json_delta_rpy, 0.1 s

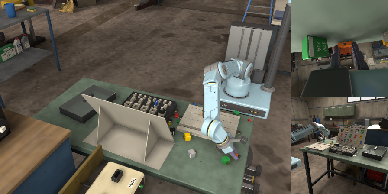R 709 88 16, -13 63 -77, -98 -19 0, 28. Base. Camera 1688 81 941, -76 -34 -56, -41 91 -1

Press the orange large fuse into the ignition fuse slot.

{"arm": {"position": {"x": -7.3, "y": -3.5, "z": 7.2}, "rotation": {"roll": 0.0, "pitch": 0.0, "yaw": -1.0}, "grip": 0.00}}
